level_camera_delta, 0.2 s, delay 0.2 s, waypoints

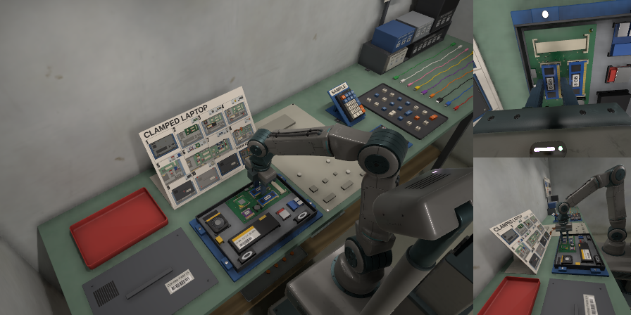R 65 940 731, 1 100 0, 60 0 -80, 29. Base. Camera 986, -1 73 68, 100 2 0

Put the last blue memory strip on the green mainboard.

R500505501500500500471 B500500500
